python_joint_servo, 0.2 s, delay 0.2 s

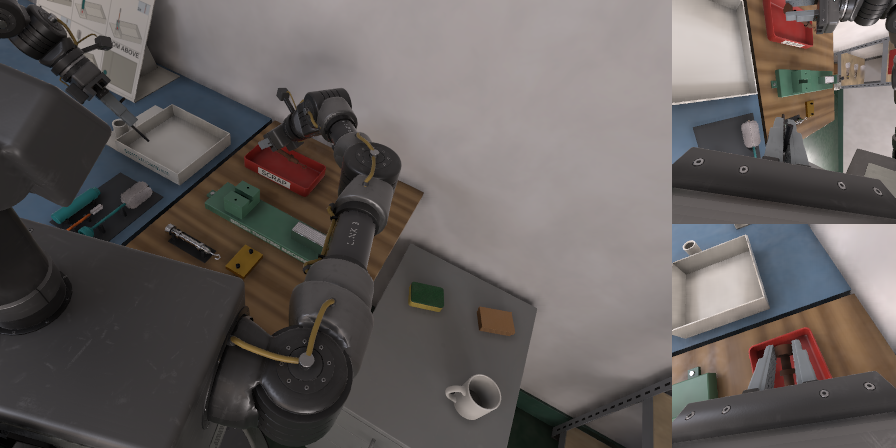R joints 86 8 -93 46 -46 18 -112, 744 -6 70, 27 61 -74, 92 -40 1, 23. L joints 106 52 -101 95 -54 41 117, 550 239 200, -2 -71 -71, -51 -60 61, 5. Torso joints 648. Base. Camera -79 -260 790, 64 2 -76, 21 -96 16
right.servo_j([1.507, 0.138, -1.624, 0.801, -0.811, 0.317, -1.957])
right.gripper.move(0.023)
left.servo_j([1.854, 0.912, -1.763, 1.654, -0.942, 0.714, 2.045])
left.gripper.move(0.005)
torso.move(0.648)
base.move(0.000, 0.000, 0.000)

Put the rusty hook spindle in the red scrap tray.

right.servo_j([1.469, 0.126, -1.640, 0.771, -0.778, 0.320, -1.977])
right.gripper.move(0.000)
left.servo_j([1.854, 0.912, -1.762, 1.655, -0.941, 0.713, 2.045])
left.gripper.move(0.000)
